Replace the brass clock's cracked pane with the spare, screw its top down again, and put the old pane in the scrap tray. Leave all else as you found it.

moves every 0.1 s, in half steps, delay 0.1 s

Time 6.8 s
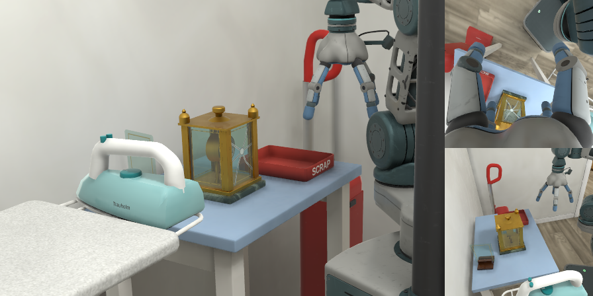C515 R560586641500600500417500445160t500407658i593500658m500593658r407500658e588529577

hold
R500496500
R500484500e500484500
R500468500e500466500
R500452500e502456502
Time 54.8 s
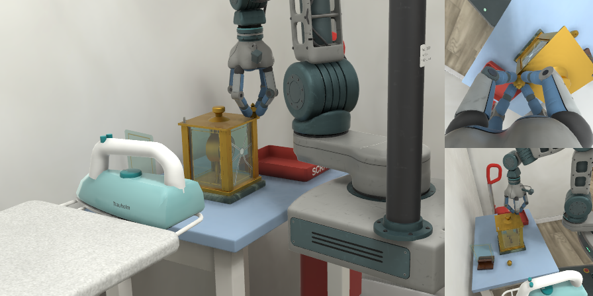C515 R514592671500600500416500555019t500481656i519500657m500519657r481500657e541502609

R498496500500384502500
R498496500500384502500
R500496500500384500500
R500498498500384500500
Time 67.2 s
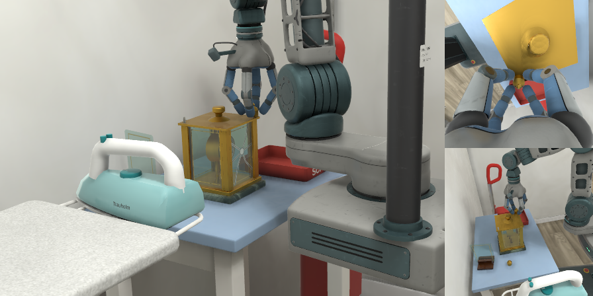C515 R513591671500600500534500594030t500475657i525500658m500524658r476500657e536503607

R500498500502616500500
R500500500500596500500
R500500500500568500500
R500500502500536500500
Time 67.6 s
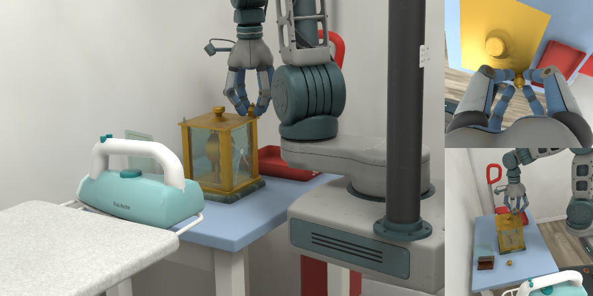C515 R513591671500600500592500540030t500475657i525500658m500524658r476500657e534503606

R500500500
hold
hold
R500500500500496500500t500505500i494500500m500495500r504500501
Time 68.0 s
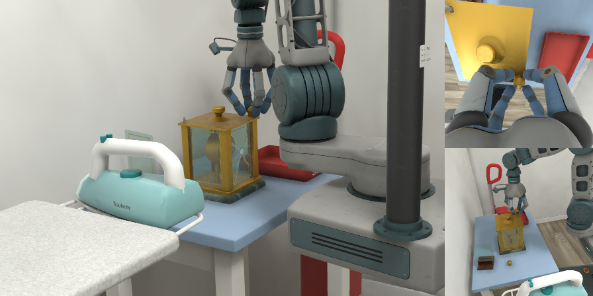C515 R513591671500600500597500525030t500475657i525500658m500524658r476500657e533503605

R500500500500492500500
R500500500500490500500t500505500i494500500m500495500r504500500
R500500500500490500500t500505500i499500500m500499500r506500500
R500500500500486500500t500501500r506500500
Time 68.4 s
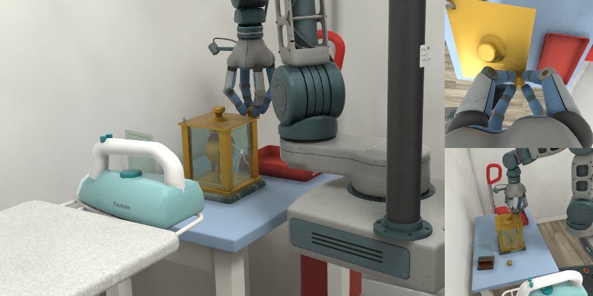C515 R513591671500600500596500529023t500479658i521500658m500521658r479500658e533503606

R500500500500480500500t500504498i491500496m500492496r507500497
R500500500500462500500t500507496i484500493m500485493r511500494
R500500502500440500500t500508496i483500492m500484493r512500493
R500498500500416500500t500508496m500485493r513500493
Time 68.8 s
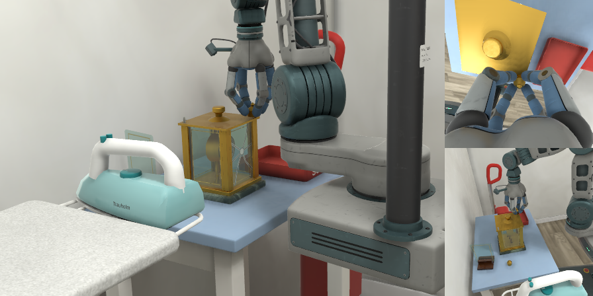C515 R513591671500600500589500545020t500481657i520500658m500520658r481500658e534503606

R500498500500396500500t500509495i483500491m500483492r515500492
R500498500500386500500t500510495i481500490m500482491r517500491
R500498500500384502500i480500489m500481490r517500490
R500498500498384502500
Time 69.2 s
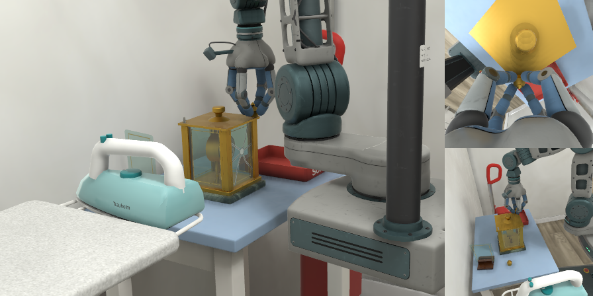C515 R514591671500600500538500592019t500482657i519500658m500520657r481500657e536503606

R498498500498384500500t500510495
R498498500500384500500
R498498500500382500500
R498498500500382500500
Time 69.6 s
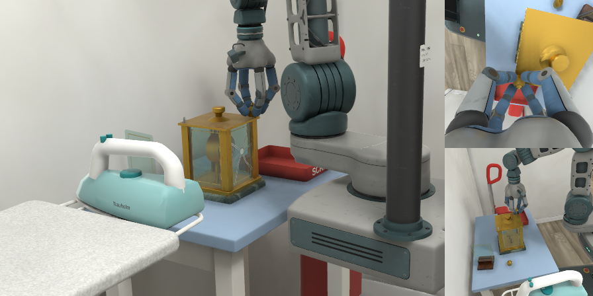C515 R514591671500600500456500590019t500482657i519500658m500520657r481500657e540503608

R498498500500384500500
R498496500498384500500
R498496500498384500500
R498498500500384502500
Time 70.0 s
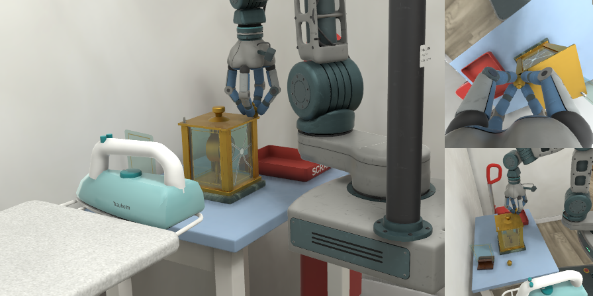C515 R514591671500600500403500526019t500481657i519500658m500519657r481500657e544502610

R498498498500384502500
R498496498500384500500e513500508
R498498498500382500500
R500498498500382500500
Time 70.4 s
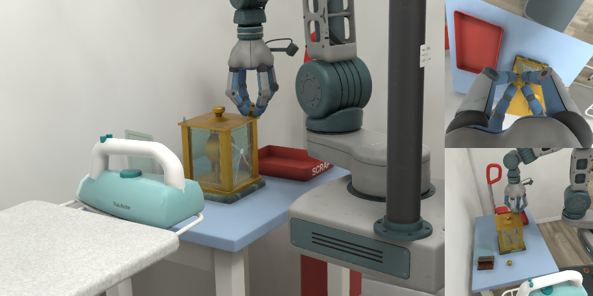C515 R514591671500600500417500445019t500481657i519500658m500519657r481500657e548502612

R500496498498384500500
R500496498498384500500
R500496498500388502500
R500494498500408502500
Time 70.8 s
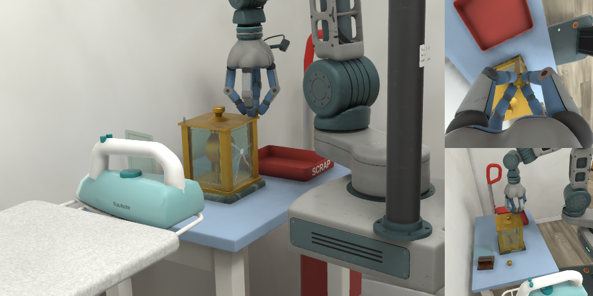C515 R513591671500600500487500401019t500481657i519500658m500519657r481500657e552502615

R500494498500434500500
R500498500500464500500
hold
Rt500508496i483501491m501484492r514501493
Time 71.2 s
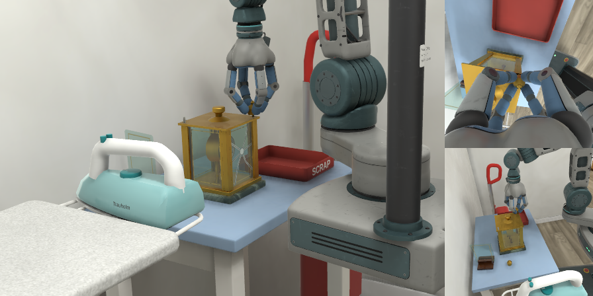C515 R513590671500600500537500407019t500482657i519500658m500520657r481500657e555502616

Rt500507497i486501493m501487494r511501495
R500496500i486501493m501487494r511501495
R502484498i486501493m501487494r512501495
R505476495500508500500t500507497i486501493m501486494r512501494
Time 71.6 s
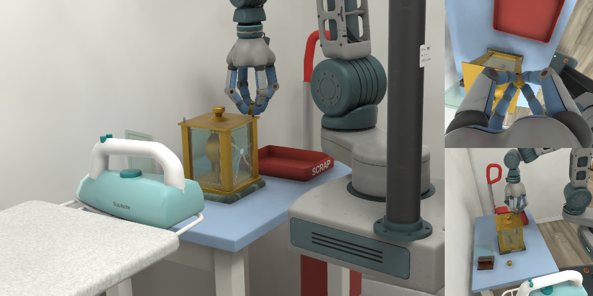C515 R513590671500600500538500407019t500481657i519500658m500520657r481500657e555502616

R523480480500532500500
R541492467500558500500
R557498454500580498500i485501493m501485493r513501494e528502437
R562502447498588498500t500509496i483501491m501483492r515501493e529506428
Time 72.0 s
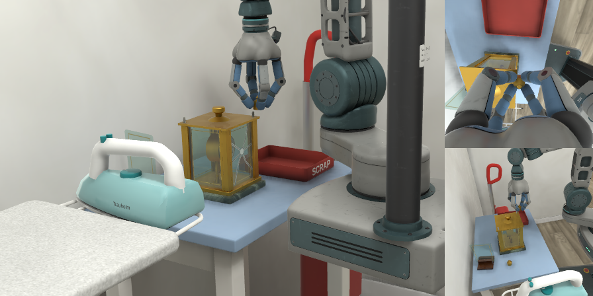C515 R518586667500600501517501401019t500481657i519500658m500520658r481500657e559502610

R552518455498582500500t500510495i481501490m501482490r516501491e519508440
R538538470500576500500i480501490m501481490r517501491e504506463
R521564482500582498500i480501489m501481490r517501491
R513584490500594498500i480501489m501481490r517501491
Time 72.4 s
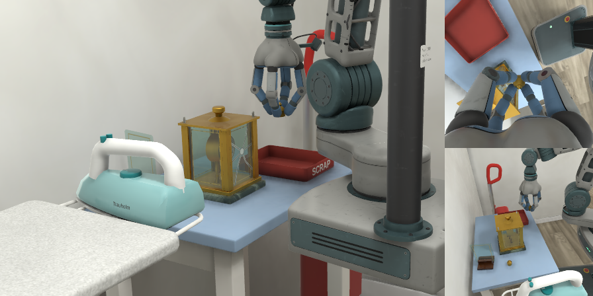C515 R529590658499600500457500410019t500482656i519500658m500519657r481500657e562504598

R505594495500602498500i480501489m501481490r517501491
R502592500500598498500i480501489m501481490r517501491
R500574500500568500500i481501489m501481490r517501491
R500554500502538500500i481501489m501481490r517501491e447498525
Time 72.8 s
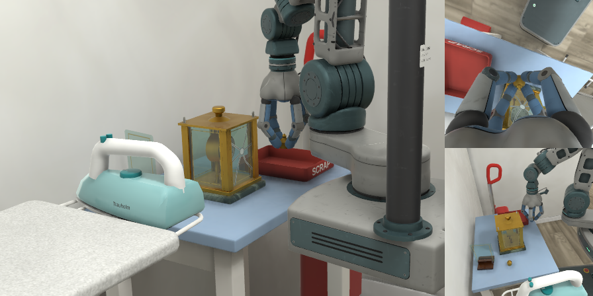C515 R530609657500600500409500459019t500482656i519500658m500519657r481500657e554502604

R500544500502522500500i481501490m501481490r517501491e440500518
R497546496500518500500i481501490m501481490r517501491e451504524
R500550500500514500500i481501490m501481490r517501491e465508536
R502556502i481501490m502481490r517501491e469510548
